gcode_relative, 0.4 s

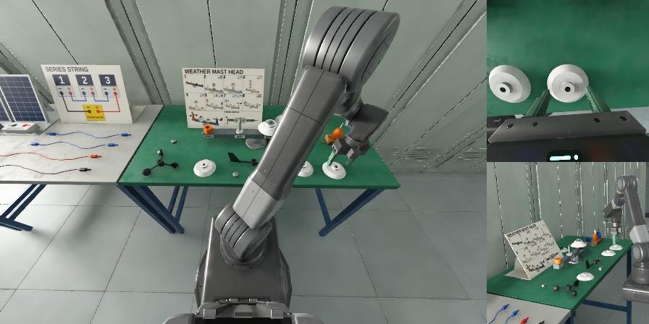R 355 -413 50, 0 1 -100, -1 -100 -1, 70. Base. Head 0 50. Camera -92 -2 588, 64 0 -77, 0 -100 0

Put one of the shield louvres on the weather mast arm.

G91 G1 X0.0 Y-0.2 Z-3.4
